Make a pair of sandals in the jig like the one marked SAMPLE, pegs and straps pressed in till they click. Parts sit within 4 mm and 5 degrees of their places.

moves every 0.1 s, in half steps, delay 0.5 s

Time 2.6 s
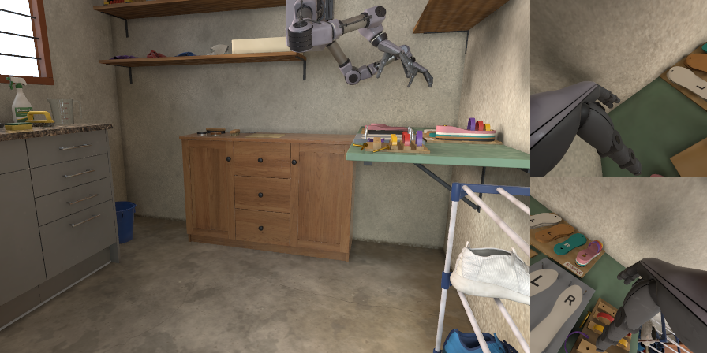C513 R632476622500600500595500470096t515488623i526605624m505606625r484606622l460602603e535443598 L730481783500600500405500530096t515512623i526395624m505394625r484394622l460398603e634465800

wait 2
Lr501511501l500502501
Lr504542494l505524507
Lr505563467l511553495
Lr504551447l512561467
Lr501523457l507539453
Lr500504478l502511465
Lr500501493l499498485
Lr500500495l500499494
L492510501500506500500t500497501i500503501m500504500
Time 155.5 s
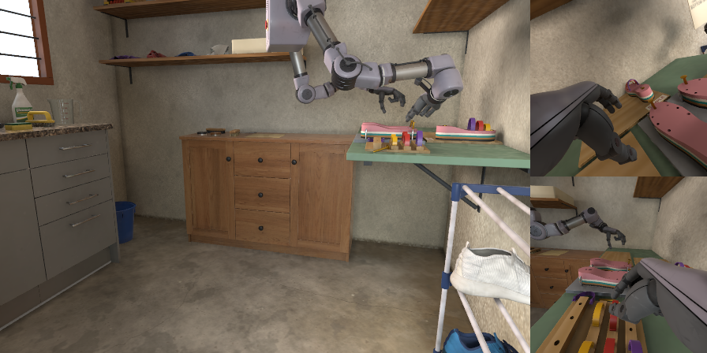C513 R635517583460578548546472584001t515535625i521558626m505543574r489540566l473538560e568479553 L661510696526592469420538546074t515498625i525409626m505409625r489460566l473462559e553494711

R466572463503486489500
R484572484501492496500
R497558497
R503530501
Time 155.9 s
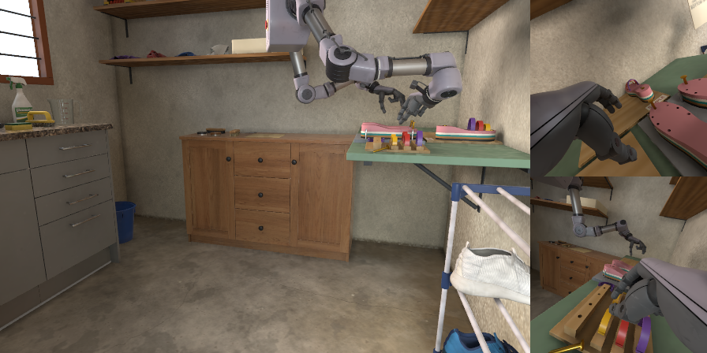C513 R621518565465583544521462590001t515535625i521558626m505543574r489540566l473538560e561473541 L661511696526592469420538546074t515498625i525409626m505409625r489460566l473462559e553494711

hold
R500502500
hold
R497502503
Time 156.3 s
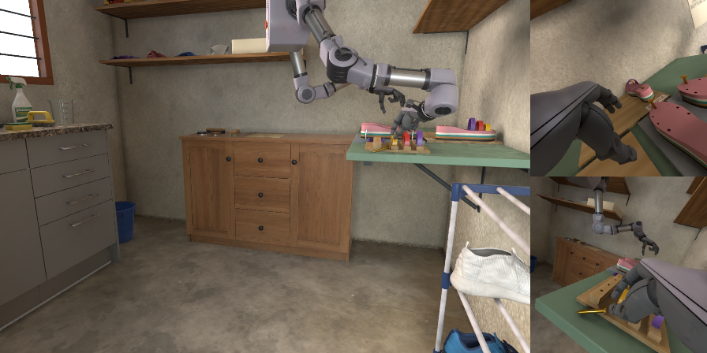C513 R615531558467584543511458590001t515535625i521558626m505543574r489540566l473538560e562473542 L661511696526592469420538546074t515498625i525409626m505409625r489460566l473462559e553494711

R480506517499496498500
R467512528501494497500
R472520524501496497500
R489528510
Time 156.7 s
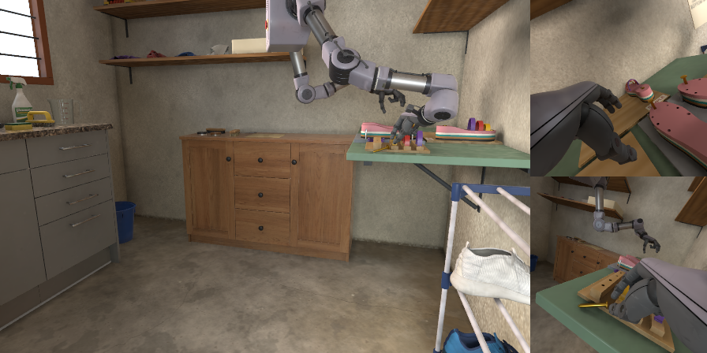C513 R615534558466584542510459590001t515535625i521558626m505543574r489540566l473538560e564474545 L662511696526592469420538546074t515498625i525409626m505409625r489460566l473462559e553494711

R499530504
R503526503
R502516499
R500506500
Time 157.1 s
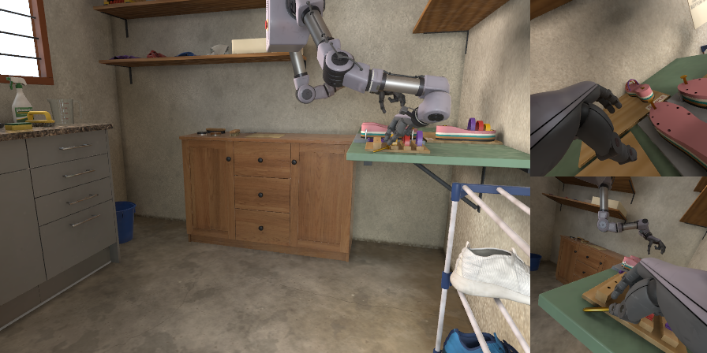C513 R610536562466584542507458591001t515535625i521558626m505543574r489540566l473538560e559476545 L661511696526592469420538546074t515498625i525409626m505409625r489460566l473462559e553494711

hold
hold
R500500500
hold
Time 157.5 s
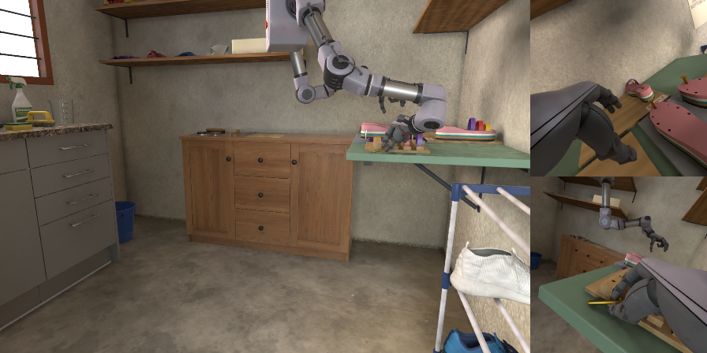C513 R610542563467585542507458591001t515535625i521558626m505543574r489540566l473538560e561478548 L662511696526592469420538546074t515498625i525409626m505409625r489460566l473462559e553494711

Rt500504500i500497500
Rt500505500i500495500
Rt500506500
Rt500503499i500496499l500500499
